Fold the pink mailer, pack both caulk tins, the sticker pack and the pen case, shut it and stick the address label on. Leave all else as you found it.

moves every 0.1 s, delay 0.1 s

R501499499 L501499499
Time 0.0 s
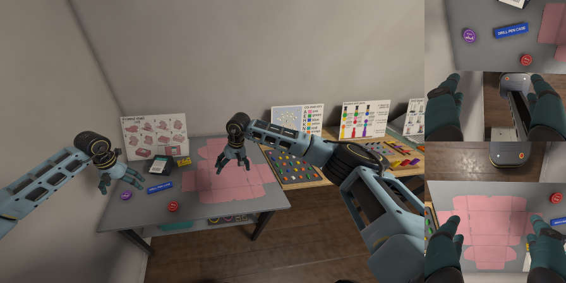C541 R520620349500600500401500487111t519434631i519566631m481566631r481434631e582564303 L410622329500600500599500513112t519566631i519434631m481434631r481566631e381575258

B502497500
B508488499
B516476498
B523465498
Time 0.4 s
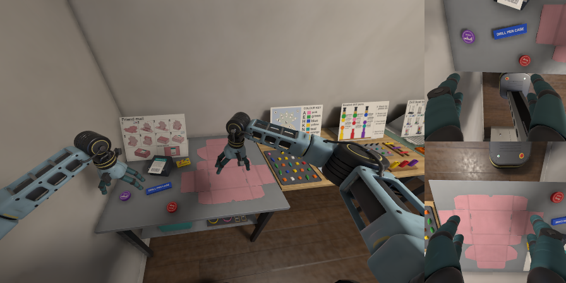C541 R521619350501600500401501487111t519434631i519566631m481566631r481434631e584565305 L411623330501600500599499513112t519566631i519434631m481434631r481566631e384575261

R506503503 B528456497
B532451496
B533449496
B532450497
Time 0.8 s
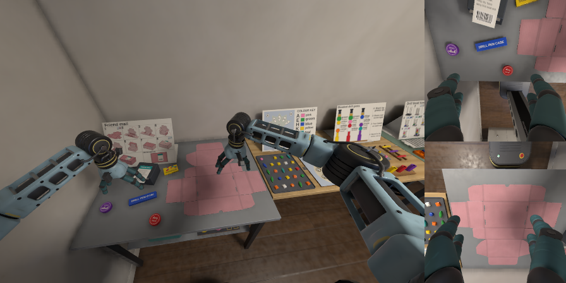C541 R520620349500600499401500487111t519434631i519566631m481566631r481434631e581564302 L410622329500600500599500513112t519566631i519434631m481434631r481566631e381575258

B530454497
B526461498
B519471498
B511482499
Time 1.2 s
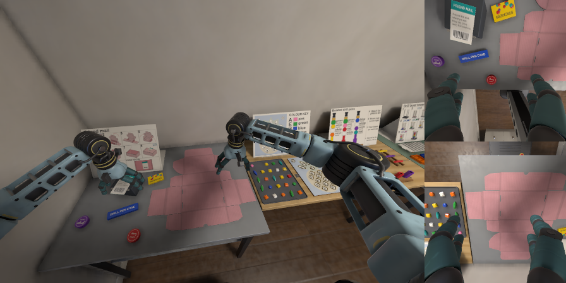C542 R520620348500600499401500487111t519434631i519566631m481566631r481434631e580564301 L410622328500600499599500513112t519566631i519434631m481434631r481566631e380575257

hold
hold
hold
hold
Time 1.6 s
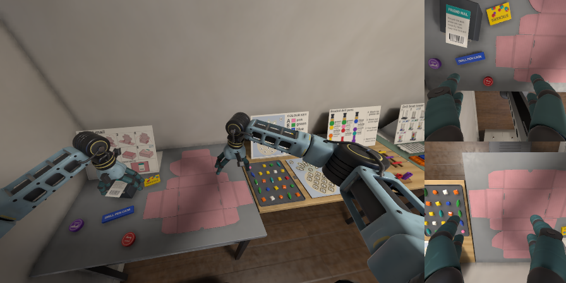C541 R520620348500600500401500487111t519434631i519566631m481566631r481434631e582564303 L410622329500600500599500513112t519566631i519434631m481434631r481566631e382575259

hold
hold
hold
hold
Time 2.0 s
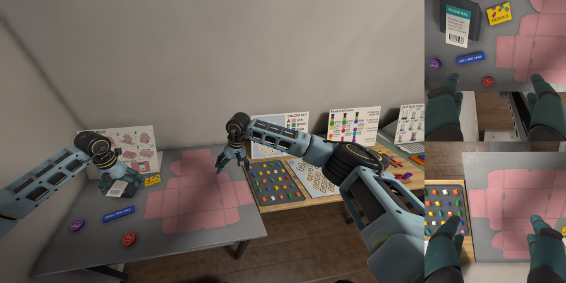C541 R520620348500600499401500487111t519434631i519566631m481566631r481434631e581564302 L410622329500600500599500513112t519566631i519434631m481434631r481566631e381575258

hold
hold
hold
hold
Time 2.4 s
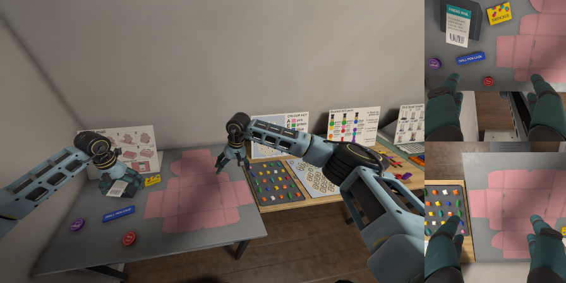C541 R520620349500600500401500487111t519434631i519566631m481566631r481434631e582564303 L410622329500600500599500513112t519566631i519434631m481434631r481566631e382575258

hold
R499500498500500501500
R494501495498498504500
R486503490496496510500
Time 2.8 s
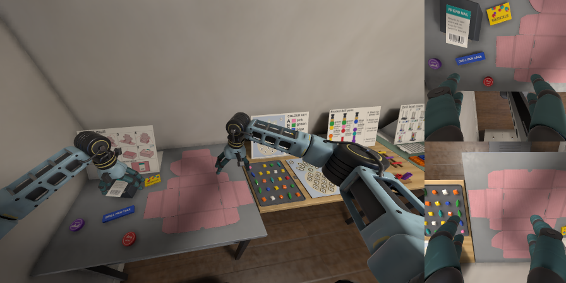C541 R520620348499600499401499486111t519434631i519566631m481566631r481434631e582565303 L410622329500600500599500513112t519566631i519434631m481434631r481566631e381575258

R475505484493494517500
R464504478490492525500e502513496
R454500474488491532500e502516495
R445491472488491540500e505519492
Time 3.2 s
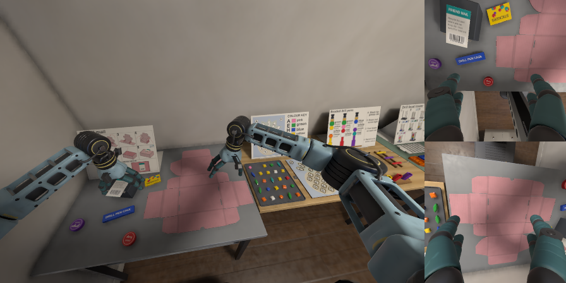C541 R508622342475596488406473479111t519434631i519566631m481566631r481434631e583569301 L410622329500600500599500513112t519566631i519434631m481434631r481566631e381575258

R440480473489494548500e507522490
R440466480490499555500e509526486
R446453492491507560500e510529483
R458442510492516562500e510532480
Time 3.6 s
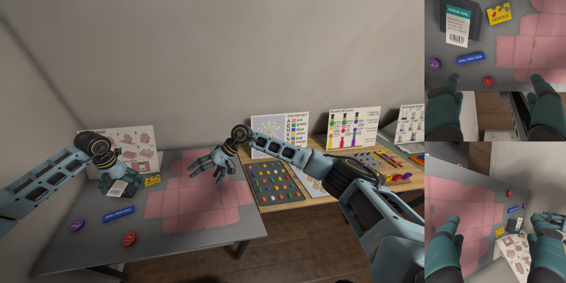C541 R486612335426564477439423482111t519434631i519566631m481566631r481434631e585577297 L410622329500600500599500513112t519566631i519434631m481434631r481566631e382575258

R477437531493527560500e512532477
R501441554493539556500e512533474
R529456574490550548500e514533469
R557483588485558537500e514532466
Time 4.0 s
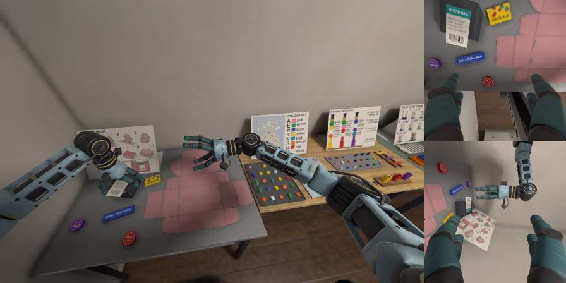C541 R480592347400510502490400499111t519434631i519566631m481566631r481434631e588584292 L410622329500600500599500513112t519566631i519434631m481434631r481566631e382575258

R582517589478563524500e514530463
R601554579469563511500e514528461
R608588557456558502500e512525461
R597606531442549501500e506521469
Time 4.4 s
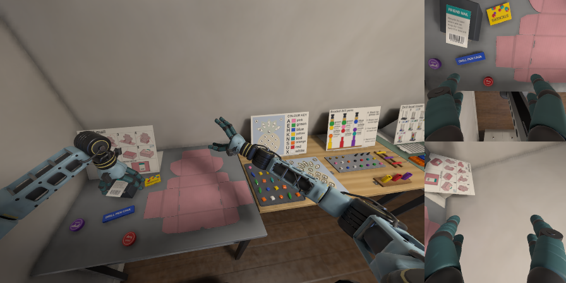C541 R508598377426495567524405519111t519434631i519566631m481566631r481434631e593593280 L410622329500600500599500513112t519566631i519434631m481434631r481566631e381575258

R566603506430541510500e495517484
R529582490426537522500e483514501
R502559481430536524500e473510516
R494541479440530512500e468505525
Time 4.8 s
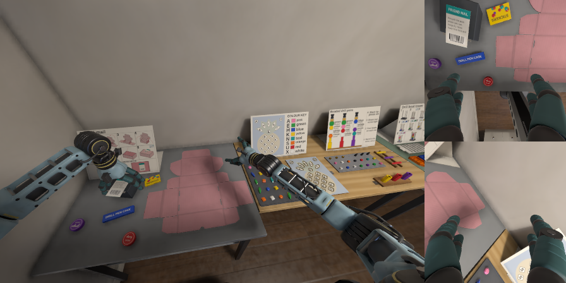C541 R530631382459548578556446563111t519434631i519566631m481566631r481434631e594598273 L410622329500600500599500513112t519566631i519434631m481434631r481566631e381575259

R500531480452515491500e465499531
R511523483463494473500e463495533
R518515484471477466500e464491532
R519507483475467468500e467490529
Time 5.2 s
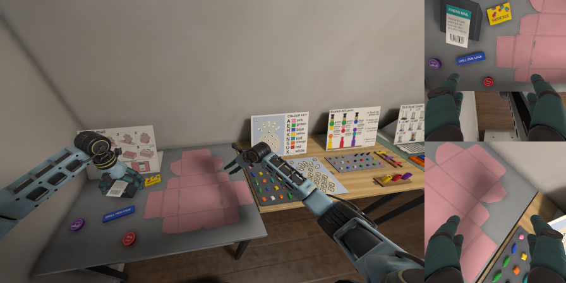C541 R532644374479589541558477578111t519434631i519566631m481566631r481434631e581599284 L410622329500600500599500513112t519566631i519434631m481434631r481566631e382575258

R516501481477464473500e470489525
R512497480479465479500e473489522
R509493480480468485500e476488519
R506492481481472489500e479488516
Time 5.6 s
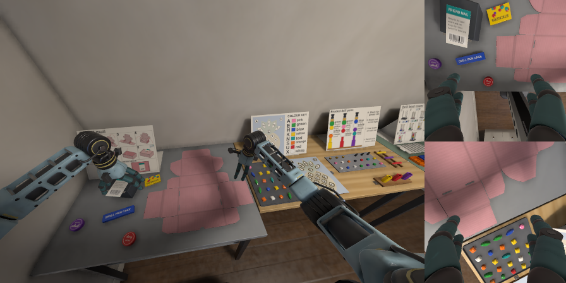C541 R537644367494599512516489598111t519434631i519566631m481566631r481434631e573595291 L410622329500600500599500513112t519566631i519434631m481434631r481566631e381575258

R504491483483476492500e481489514
R503492486486481495500e484491511
R502493489490486497500
R501495493494491498500
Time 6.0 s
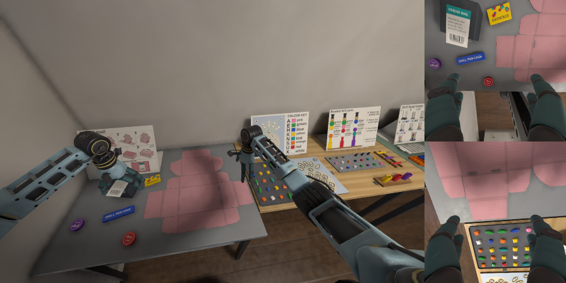C541 R539642362500600494492506599111t519434631i519566631m481566631r481434631e569593295 L410622329500600500599500513112t519566631i519434631m481434631r481566631e382575258

hold
hold
hold
hold
hold
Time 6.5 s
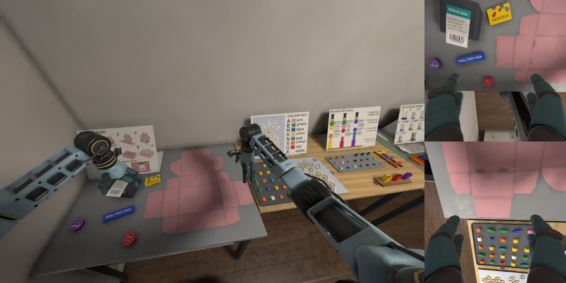C541 R539641361501600491488509599111t519434631i519566631m481566631r481434631e568592295 L410622329500600500599500513112t519566631i519434631m481434631r481566631e381575258

R501499498
R501498497
hold
R501499498
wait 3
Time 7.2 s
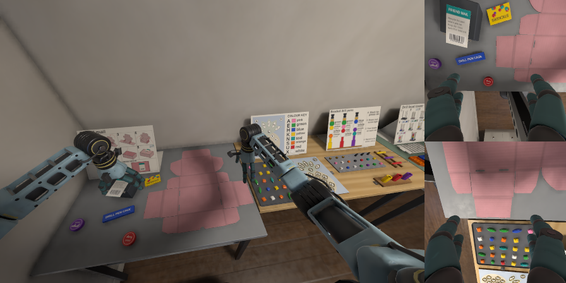C541 R539641361501600491488509599111t519434631i519566631m481566631r481434631e568592295 L410622329500600500599500513112t519566631i519434631m481434631r481566631e381575258

L502500499
L506501500501499497500
L514504501501498492500
L525506503502497485500e501502500
L536507505503494478500e500501499
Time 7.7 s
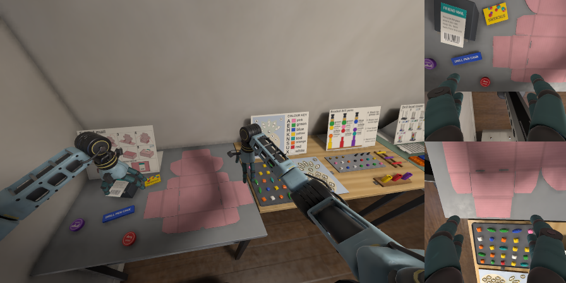C541 R539641361501600491488509599111t519434631i519566631m481566631r481434631e568592295 L415624330508600501599492515112t519566631i519434631m481434631r481566631e382576258

L546506507504491472500e499502497
L554502509504486465500e499504496
L559496513503481459500e499505495
L559486520501474453500e500506495
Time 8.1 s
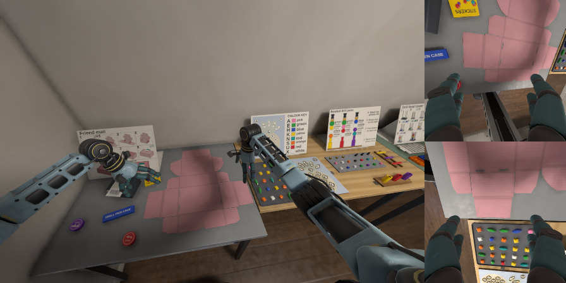C541 R539641361501600491488509599111t519434631i519566631m481566631r481434631e568592295 L430625332537593506589462525112t519566631i519434631m481434631r481566631e381576257

L553477528499466448500e499506493
L540469538495458445500e499507492
L520466548491450443500e499508491
L502465556488445442500e501510492
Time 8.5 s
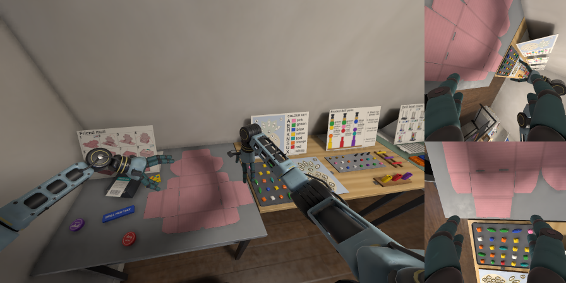C541 R539641361501600491488509599111t519434631i519566631m481566631r481434631e568592295 L449615345579552533527423557112t519566631i519434631m481434631r481566631e381578255

L490465561486443441500e505515495
L482471560484443442500e511521499
L475489554479444445500e515526502
L470517542469445449500
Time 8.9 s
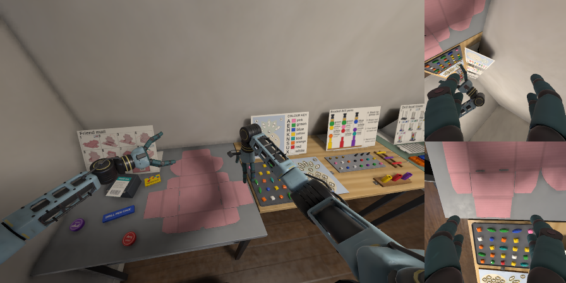C541 R539641361501600491488509599111t519434631i519566631m481566631r481434631e568592295 L445604367564512576438448559112t519566631i519434631m481434631r481566631e383583254

L472549526455446448500e522531503
L485569510443447438500e529534506
L504576495439447427500e536534510
L522573482440446423500e539532513
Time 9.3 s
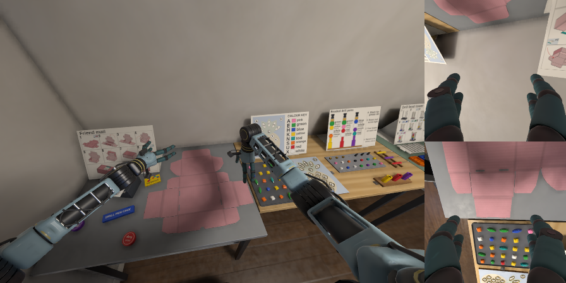C541 R539641361501600491488509599111t519434631i519566631m481566631r481434631e568592295 L437623375524535590406532512112t519566631i519434631m481434631r481566631e392594256

L536567471442445426500e541528513
L537559462443445436500e540523515
L516546464447448456500
L482528473452457480500
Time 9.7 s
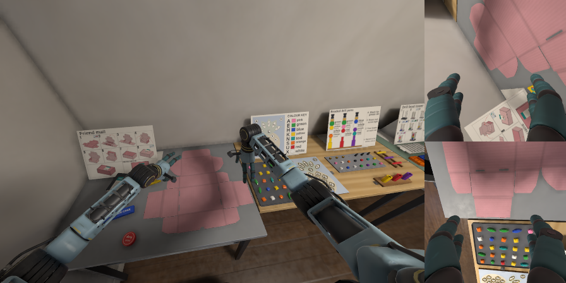C541 R539641361501600491488509599111t519434631i519566631m481566631r481434631e568592295 L446643365516572568462568437112t519566631i519434631m481434631r481566631e401601258

L455511480457468497500e519487532
L448498481461477503500e514481532
L455490478465482503500e512481529
L466485476469486502500e510481526
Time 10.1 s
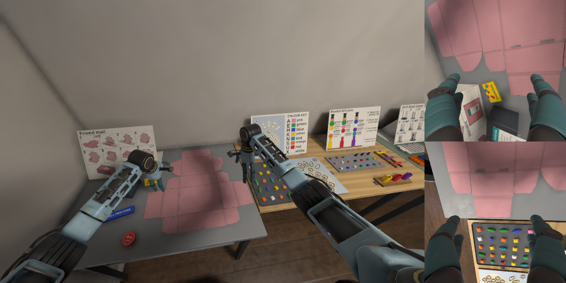C541 R539641361501600491488509599111t519434631i519566631m481566631r481434631e568592295 L431648356503597524500524403112t519566631i519434631m481434631r481566631e409598268

L476483476473489501500e509482523
L484484478478492500500e508484519
L489486483483494500500e507487515
L493489487488497500500
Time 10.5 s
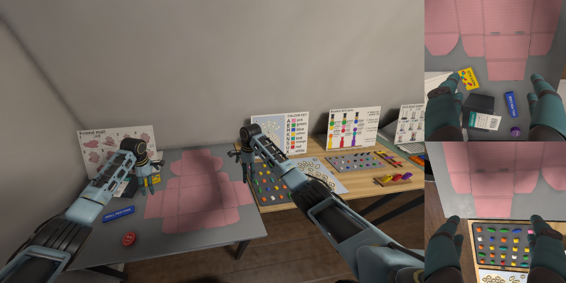C541 R539641361501600491488509599111t519434631i519566631m481566631r481434631e568592295 L424643348501600497511497401112t519566631i519434631m481434631r481566631e411593274

hold
hold
hold
hold
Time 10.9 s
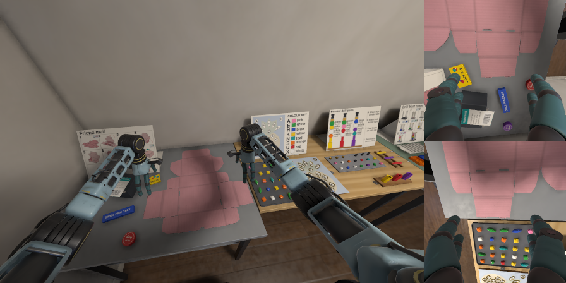C541 R539641361501600491488509599111t519434631i519566631m481566631r481434631e568592295 L423641347501600492512491401112t519566631i519434631m481434631r481566631e411592275

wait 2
L500499498
hold
L500499497
hold
L500499498
hold
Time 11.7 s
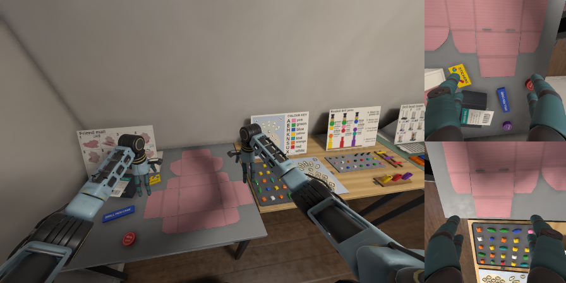C541 R539641361501600491488509599111t519434631i519566631m481566631r481434631e568592295 L423641346501600492512491401112t519566631i519434631m481434631r481566631e411592275

hold
R500500499 L500500499
R500504499e497504501 L500504499e503503503
R500512498e497512501 L500512499e503511502
R500522498e497520501 L500521499e503519502
R500529499e497524501 L500529499e503524502
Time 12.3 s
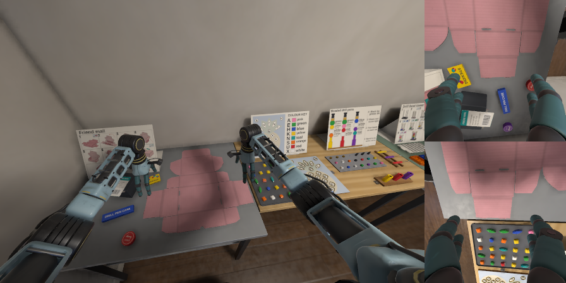C541 R539642361501600491488509599111t519434631i519566631m481566631r481434631e568593295 L423642347501600492512491401112t519566631i519434631m481434631r481566631e412592275

R501530499e498525501 L500530499e502525502
R501527499e498525501 L500528498e501525502
R500525498e499525501 L500525498500499500500e501524502
R500524498e498524502 L500524498e501524502
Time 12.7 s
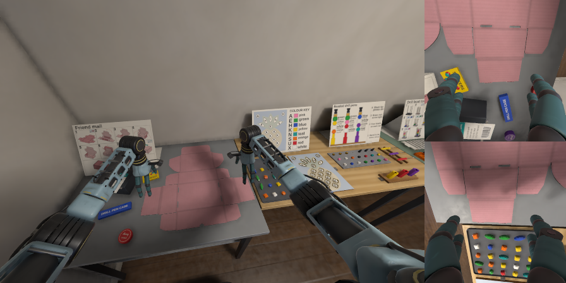C541 R539643361501600491488509599111t519434631i519566631m481566631r481434631e568593295 L423643346501600491512491401112t519566631i519434631m481434631r481566631e412592275

R500524499e498524502 L500524498e502524502
R500521499e498523502 L500520499e501523502
R500513499e499518502 L500513499e500518502
hold
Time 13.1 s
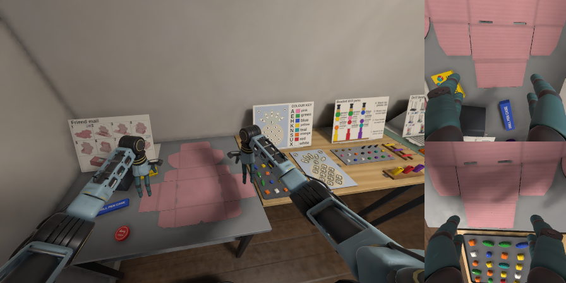C541 R539642361501600491488509599111t519434631i519566631m481566631r481434631e568593295 L423642346501600491513491401112t519566631i519434631m481434631r481566631e412592275

hold
hold
hold
hold
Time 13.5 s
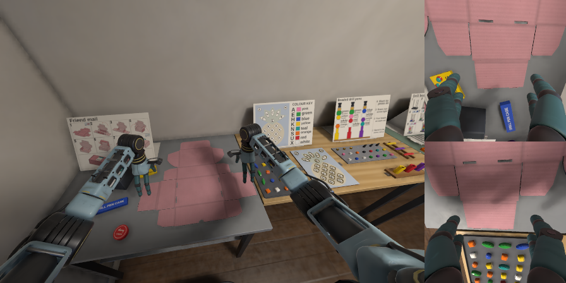C541 R539641361501600492488509599111t519434631i519566631m481566631r481434631e568592295 L423641347501600491513491401112t519566631i519434631m481434631r481566631e411592275

R500529499 L501529498
R500554498 L500554497500501500500
R500558498 L500557497
R500540498 L499540498
